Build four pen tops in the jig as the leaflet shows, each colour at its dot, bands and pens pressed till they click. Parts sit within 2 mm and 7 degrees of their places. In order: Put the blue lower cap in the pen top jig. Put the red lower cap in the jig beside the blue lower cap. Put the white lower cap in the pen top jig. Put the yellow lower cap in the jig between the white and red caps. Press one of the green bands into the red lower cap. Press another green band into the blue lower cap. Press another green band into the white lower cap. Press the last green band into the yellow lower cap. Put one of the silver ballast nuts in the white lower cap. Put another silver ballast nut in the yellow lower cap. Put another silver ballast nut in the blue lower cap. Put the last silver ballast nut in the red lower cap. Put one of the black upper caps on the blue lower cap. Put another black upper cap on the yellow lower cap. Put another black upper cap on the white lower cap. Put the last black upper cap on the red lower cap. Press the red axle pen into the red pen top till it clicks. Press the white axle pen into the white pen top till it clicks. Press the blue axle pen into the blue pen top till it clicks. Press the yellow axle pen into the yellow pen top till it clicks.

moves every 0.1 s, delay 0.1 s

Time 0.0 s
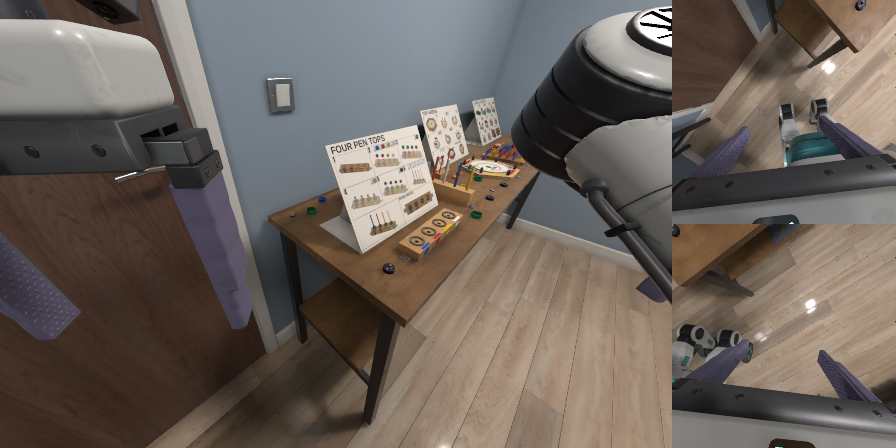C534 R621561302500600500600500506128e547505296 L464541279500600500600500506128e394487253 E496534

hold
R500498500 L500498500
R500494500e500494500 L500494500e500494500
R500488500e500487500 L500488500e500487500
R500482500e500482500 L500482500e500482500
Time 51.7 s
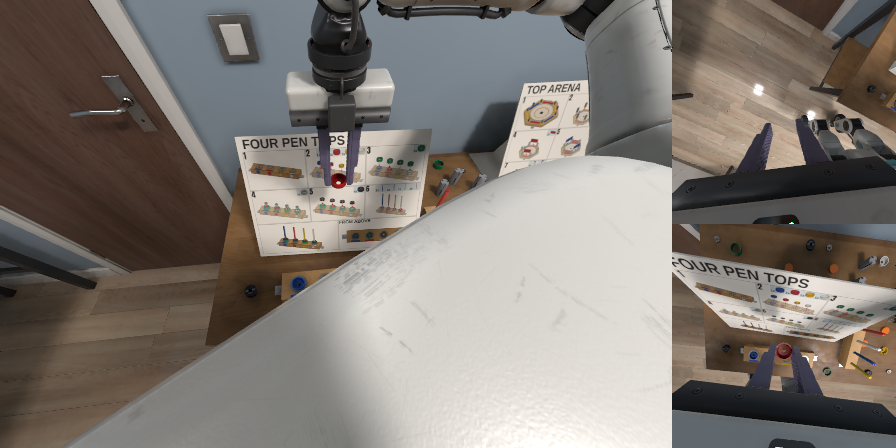C557 R501579324500600501600500510028e576515336 L377566233500600500576500565044e383528164 E466557

R489531455499486500500e473503507
R491536459499486500500
R493542467499486501500 L500500500
R494548474499486501500
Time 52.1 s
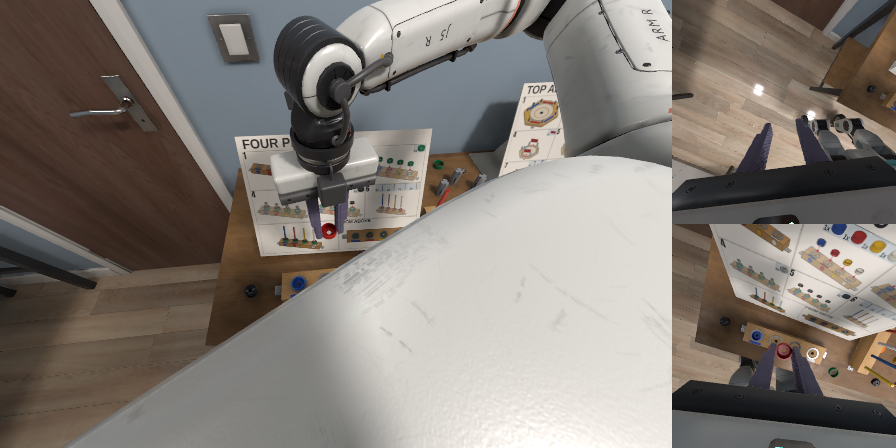C557 R496593306501600501595499531028e564515339 L377566233500600500576500565044e383528164 E466557

R495551481499488501500
R496552488499491501500
R498548493500494501500e486523503
R500540497500497500500e489520501
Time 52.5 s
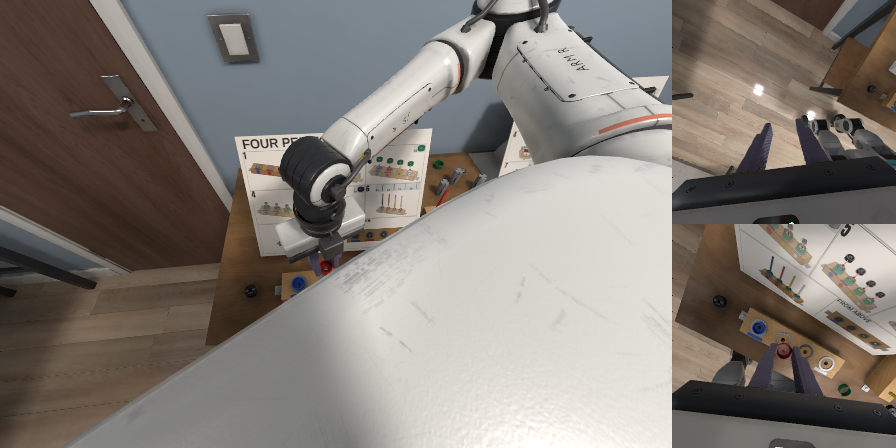C557 R495616298500600500589500546028e553527341 L377566233500600500576500565044e383528164 E466557

R500527499e493516500
R500516500
R500508500
R500504500
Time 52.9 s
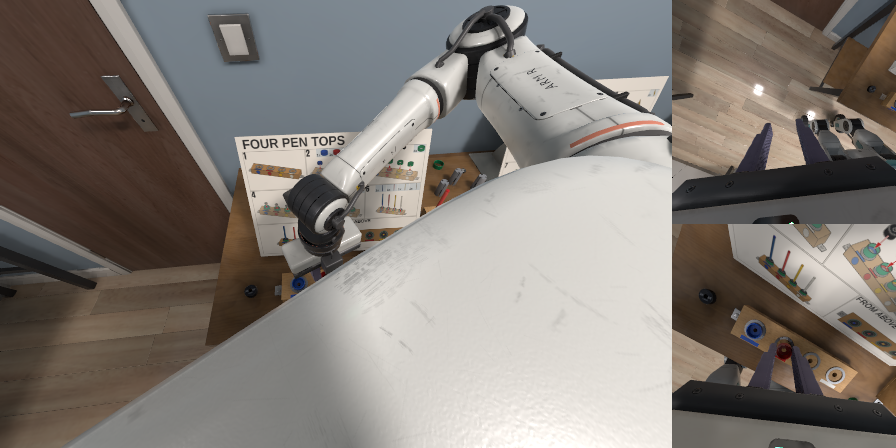C557 R495627298500600500588500547028e550534342 L377566233500600500576500565044e383528163 E466557

hold
hold
hold
R500504500
R500509500
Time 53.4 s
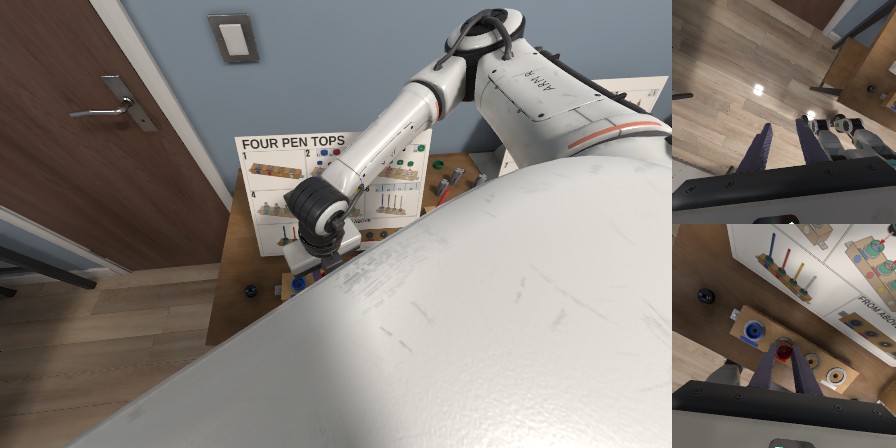C557 R494627298500600500588500547028e550534342 L377566233500600500576500565044e383528163 E466557

R500510500
R500507500
R500505500500499501500
R500503500500499501516
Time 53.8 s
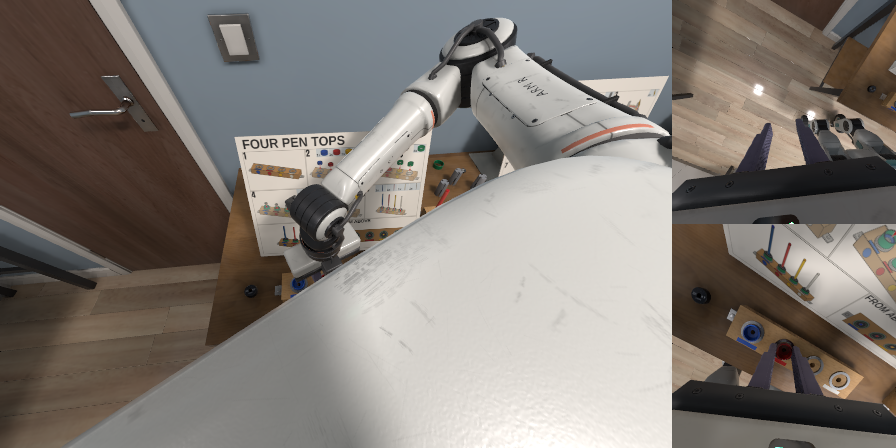C557 R494631298500600500588500548028e549537342 L377566232500600500576500565044e383528163 E466557

R500501500500500500500
hold
hold
hold
